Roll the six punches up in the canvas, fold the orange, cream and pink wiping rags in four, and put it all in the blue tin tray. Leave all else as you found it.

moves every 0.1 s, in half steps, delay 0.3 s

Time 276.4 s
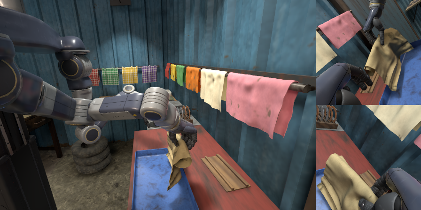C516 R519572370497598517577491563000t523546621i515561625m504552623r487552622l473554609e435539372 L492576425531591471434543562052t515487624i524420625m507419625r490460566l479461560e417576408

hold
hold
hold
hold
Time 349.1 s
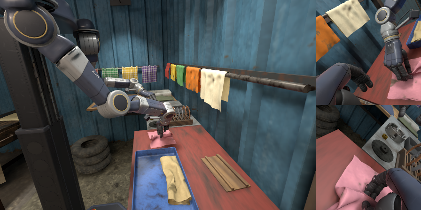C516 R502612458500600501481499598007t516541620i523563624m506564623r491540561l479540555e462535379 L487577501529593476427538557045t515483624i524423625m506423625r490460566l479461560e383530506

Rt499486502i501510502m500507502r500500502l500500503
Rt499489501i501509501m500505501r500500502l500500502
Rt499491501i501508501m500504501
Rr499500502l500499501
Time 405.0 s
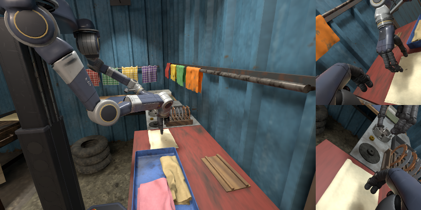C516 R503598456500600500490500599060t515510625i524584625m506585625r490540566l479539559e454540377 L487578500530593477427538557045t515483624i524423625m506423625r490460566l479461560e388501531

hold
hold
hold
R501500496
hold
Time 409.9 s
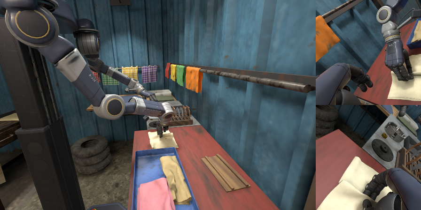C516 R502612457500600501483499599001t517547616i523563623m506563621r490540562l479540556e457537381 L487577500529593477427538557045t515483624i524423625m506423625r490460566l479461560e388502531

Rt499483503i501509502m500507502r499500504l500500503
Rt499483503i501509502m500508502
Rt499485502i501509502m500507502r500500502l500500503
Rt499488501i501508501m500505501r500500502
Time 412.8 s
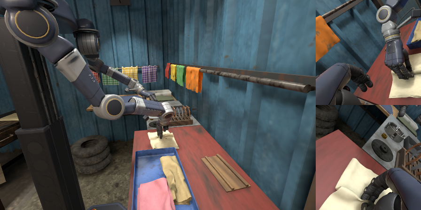C516 R502611457500600501483499599000t515542622i523556624m506557624r490541560l479540554e457537380 L487577500529593477427538557045t515483624i524423625m506423625r490460566l479461560e388502531

Ri498488495r500501499l500501499
Rt503523489m499488494
Ri498488495l500500499
hold
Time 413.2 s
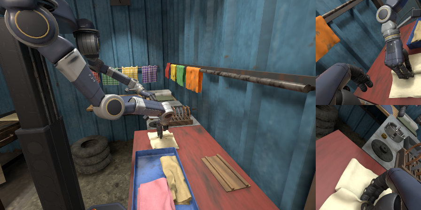C516 R502611457500600501483499599000t515542623i523555625m506556624r490542557l478541552e457537381 L487577500529593477427538557045t515483624i524423625m506423625r490460566l479461560e388502531

hold
R497500495
R497494495
R498482498
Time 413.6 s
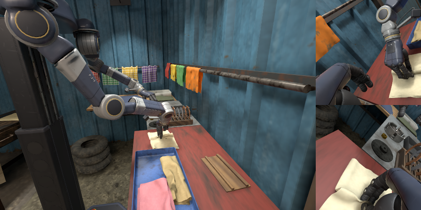C516 R502611457500600501483499598000t515542623i523555625m505556624r490543556l478542551e457537381 L487577500529593477427538557045t515483624i524423625m506423625r490460566l479461560e388502531

R498470498
R498460498m500490495
R498456498
R498454498
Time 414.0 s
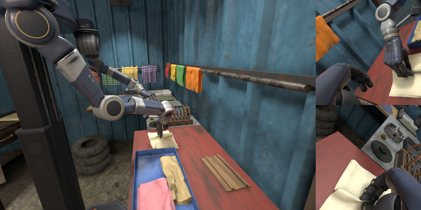C516 R502609457500600500483500598000t516543622i523556625m505554623r490543556l478542551e456538380 L487577500529593477427538557045t515483624i524423625m506423625r490460566l479461560e388502531

R498454498
R499456496i498487495
R499456496
R497456493
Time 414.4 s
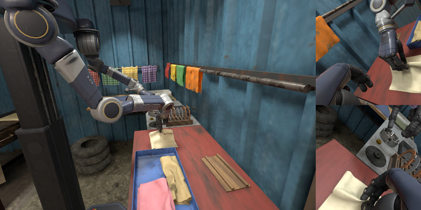C516 R501598457500600501483499598000t516543622i523556625m505554623r490543556l478542551e455539377 L487577500529593477427538557045t515483624i524423625m506423625r490460566l479461560e388502531

R498456491
R498456491
R500456492
R499460494
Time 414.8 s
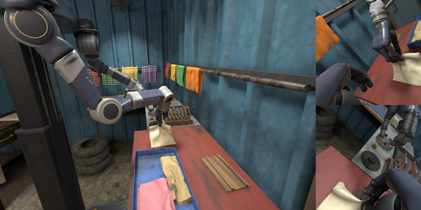C516 R501589456500600501483500598000t516543623i524555625m505553623r490543556l478542551e455540376 L487577500529593477427538557045t515483624i524423625m506423625r490460566l479461560e388502531

R499466494
R499476494
R499486496
R498492498
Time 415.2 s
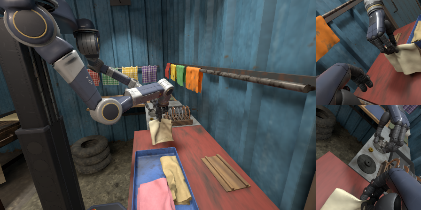C516 R501581455500600501483499598000t516543623i524555625m505553623r490543556l478542551e455540376 L487577500529593477427538557045t515483624i524423625m506423625r490460566l479461560e388502531

R498496498
hold
hold
hold
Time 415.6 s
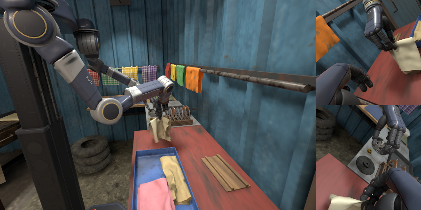C516 R502578454500600500483500598000t516543623i524555625m505553623r490543556l478542551e456539375 L487577500529593477427538557045t515483624i524423625m506423625r490460566l479461560e388502531

hold
hold
hold
hold
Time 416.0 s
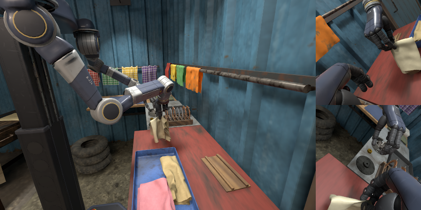C516 R502578454500600500483500598000t516543623i524555625m505553623r490543556l478542551e456539375 L487577500529593477427538557045t515483624i524423625m506423625r490460566l479461560e388502531

hold
hold
hold
hold
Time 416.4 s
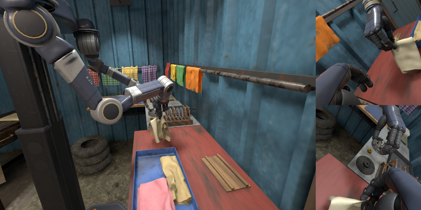C516 R502578454500600500483500598000t516543623i524555625m505553623r490543556l478542551e456539375 L487577500529593477427538557045t515483624i524423625m506423625r490460566l479461560e388502531

hold
hold
hold
hold
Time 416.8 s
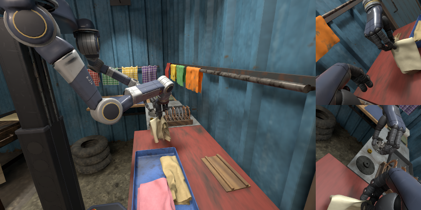C516 R502578454500600500483500598000t516543623i524555625m505553623r490543556l478542551e456539375 L487577500529593477427538557045t515483624i524423625m506423625r490460566l479461560e388502531

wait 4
R497494495500504500500
R494488491500508502500
R489482482500512502500
R487476475499518504500
R480472465499524506500
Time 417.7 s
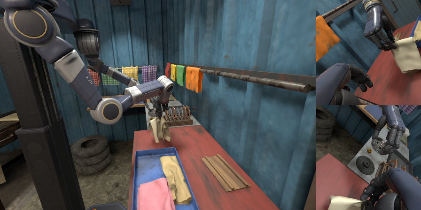C516 R501578454500600500484500599000t516543623i524555625m505553623r490543556l478542551e455540375 L487577500529593477427538557045t515483624i524423625m506423625r490460566l479461560e388502531

R478474457497526505500
R475480452497526505500
R475484452496528507500
R473488450496528507500
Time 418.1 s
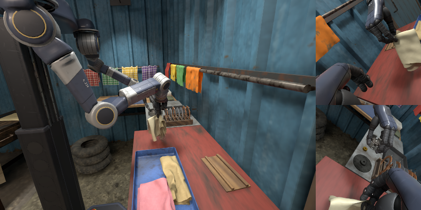C516 R499573449497600500497500600000t516543623i524555625m505553623r490543556l478542551e450542372 L487577500529593477427538557045t515483624i524423625m506423625r490460566l479461560e388502531

R474492448496526507500
R471496443494526507500
R469498441494526507500
R470498439494526509500
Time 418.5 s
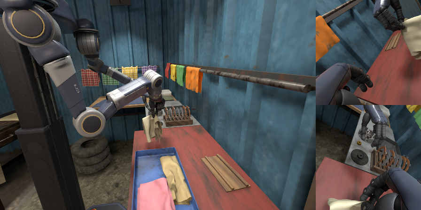C516 R493570439492600499518502598000t516543622i524555625m505553623r490543556l478542551e441546367 L487577500529593477427538557045t515483624i524423625m506423625r490460566l479461560e388502531

R470498439494524509500
R470498439494524507500
R470498439494524507500
R469498441494524509500
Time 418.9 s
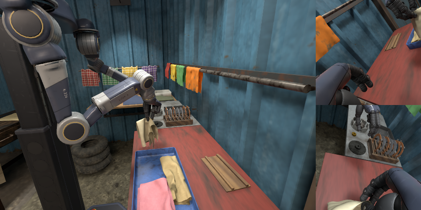C516 R487569426486599498537507593000t516543622i524555625m505553623r490543556l478542551e430548362 L487577500529593477427538557045t515483624i524423625m506423625r490460566l479461560e388502531

R468500438494524509500
R468500438492522509500
R467500440492522509500
R467504442493524507500
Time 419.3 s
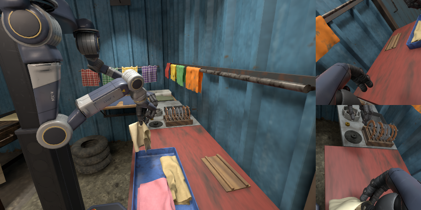C516 R479569412479598497555514582000t516543622i524555625m505553623r490543556l478542551e415548357 L487577500529593477427538557045t515483624i524423625m506423625r490460566l479461560e388502531

R467512442493524507500
R468522445493522507500
R470530449493520507500
R474534456493516507500
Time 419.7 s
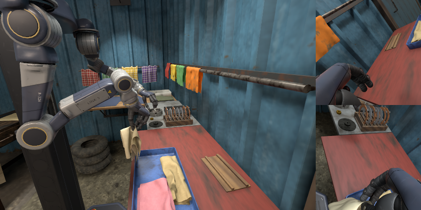C516 R472570399473596497568522570000t516543622i524555625m505553623r490543556l478542551e403546355 L487577500529593477427538557045t515483624i524423625m506423625r490460566l479461560e389502531

R479534465495512505500
R486526479495506503500e474490507
R492516488498504502500e486494507
R495508493
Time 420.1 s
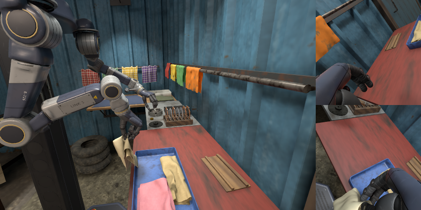C516 R467575390468595496575528560000t516543622i524555625m505553623r490543556l478542551e395543355 L487577500529593477427538557045t515483624i524423625m506423625r490460566l479461560e389502531

hold
hold
hold
hold
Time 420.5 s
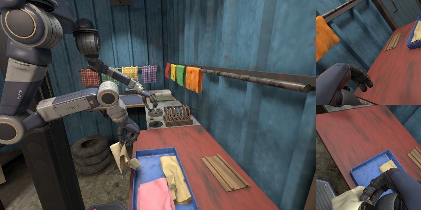C516 R465579387466594496577530556000t516543622i524555625m505553623r490543556l478542551e391542355 L487577500529593477427538557045t515483624i524423625m506423625r490460566l479461560e389502531

hold
hold
hold
hold
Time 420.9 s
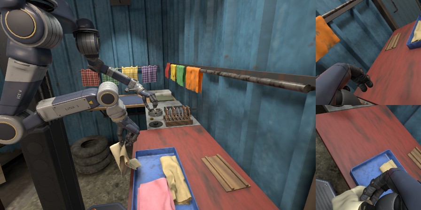C516 R465579387466594496577530556000t516543622i524555625m505553623r490543556l478542551e390541355 L487577500529593477427538557045t515483624i524423625m506423625r490460566l479461560e389502531

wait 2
R496498499
R492496498
R484492497500500498500
R476488495
R469488494501500496500
R467490493
R469500494500500498500
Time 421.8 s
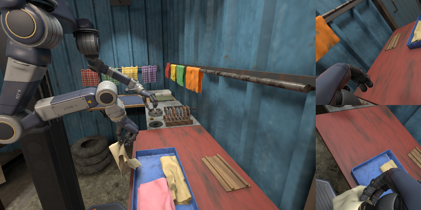C516 R463579387467594496577530556000t516543622i524555625m505553623r490543556l478542551e389541355 L487577500529593477427537557045t515483624i524423625m506423625r490460566l479461560e389502531

R473510494500500498500
R482520496
R493530496
R496532497
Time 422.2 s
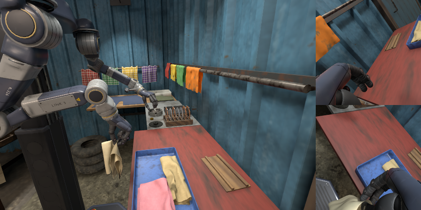C516 R457577386469595496578528556000t516543622i524555625m505553623r490543556l478542551e380536353 L487577500529593477427538557045t515483624i524423625m506423625r490460566l479461560e389502531

R496528497
R498518498
R498510498500500498500
hold
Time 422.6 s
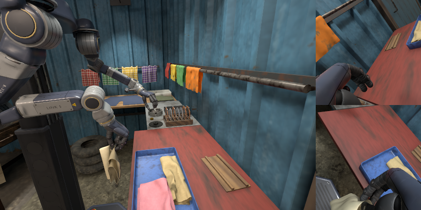C516 R454583386469595496578528556000t516543622i524555625m505553623r490543556l478542551e377533353 L487577500529593477427538557045t515483624i524423625m506423625r490460566l479461560e389502531

R498502498
hold
hold
hold
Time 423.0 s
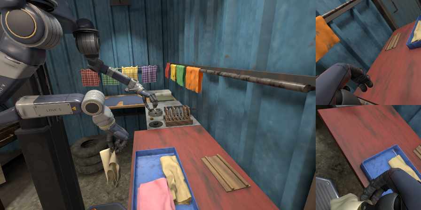C516 R454586385470595496578527557000t516543622i524555625m505553623r490543556l478542551e376532353 L487577500529593477427538557045t515483624i524423625m506423625r490460566l479461560e389502531

hold
hold
hold
hold
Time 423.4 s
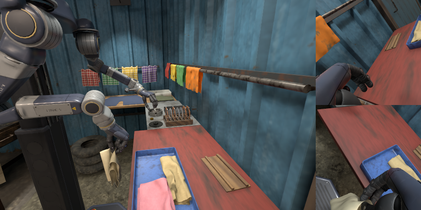C516 R454586385470595496578527557000t516543622i524555625m505553623r490543556l478542551e376532353 L487577500529593477427538557045t515483624i524423625m506423625r490460566l479461560e389502531

hold
hold
hold
hold
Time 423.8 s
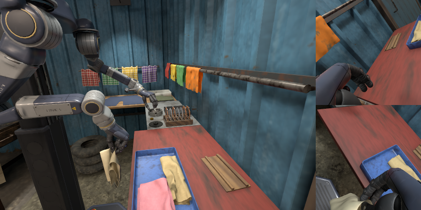C516 R454586385470595496578527557000t516543622i524555625m505553623r490543556l478542551e376532353 L487577500529593477427538557045t515483624i524423625m506423625r490460566l479461560e389502531

hold
hold
hold
hold
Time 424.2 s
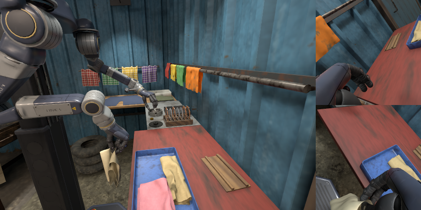C516 R454586385470595496578527557000t516543622i524555625m505553623r490543556l478542551e376532353 L487577500529593477427538557045t515483624i524423625m506423625r490460566l479461560e389502531

hold
hold
hold
R502500498498502500500
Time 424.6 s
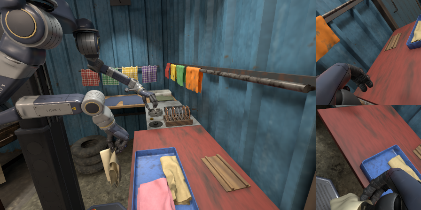C516 R454586385470595496578527557000t516543622i524555625m505553623r490543556l478542551e376532353 L487577500529593477427538557045t515483624i524423625m506423625r490460566l479461560e389502531

R508502500498506502500
R516506501495512503500
R524508501493518503500
R533510500494520501500
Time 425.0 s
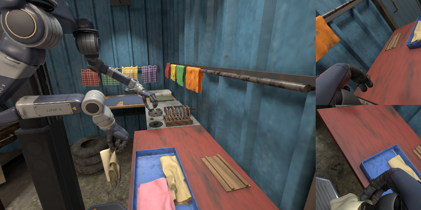C516 R455586386470595496579528555000t516543622i524555625m505553623r490543556l478542551e377533353 L487577500529593477427538557045t515483624i524423625m506423625r490460566l479461560e389502531

R536510501494520501500
R538510504494516501500
R538510504496510501500
R536510501498508500500
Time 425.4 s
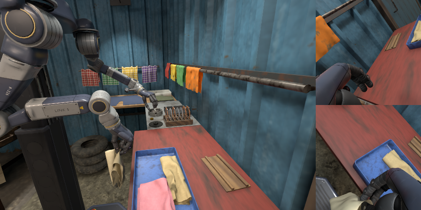C516 R461588386467594495585531543000t516543622i524555625m505553623r490543556l478542551e383538355 L487577500529593477427538557045t515483624i524423625m506423625r490460566l479461560e389502531

R538510502498506498500
R538508504498504500500
R536508503500504500500
R536508503500504498500
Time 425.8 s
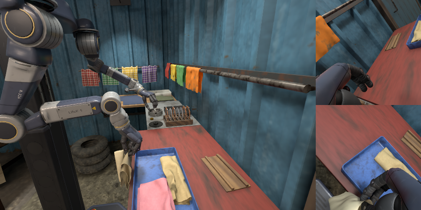C516 R469590387466594495588533535000t516543622i524555625m505553623r490543556l478542551e392542357 L487577500529593477427537557045t515483624i524423625m506423625r490460566l479461560e389502531

R536508503
R534508503500502500500
R528506502
R518504500
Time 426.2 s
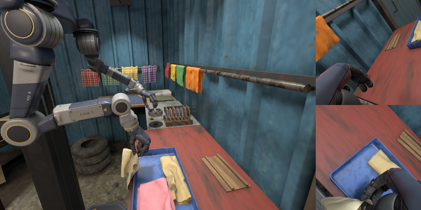C516 R477592388466594496588533533000t516544622i524555625m505553623r490543556l478542551e398545357 L487577500529593477427537557045t515483624i524423625m506423625r490460566l479461560e389502531

R511502498
hold
hold
hold
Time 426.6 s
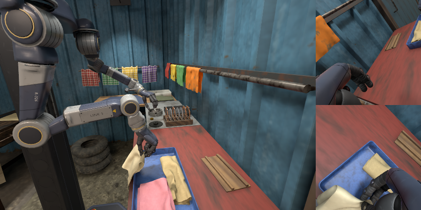C516 R484594389466594496589534532000t516544622i524555625m505553623r490543556l478542551e405547358 L487577500529593477427537557045t515483624i524423625m506423625r490460566l479461560e389502531

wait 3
R502500498
R508500500498502500500
R518502502498504502500
R526504503497504504500
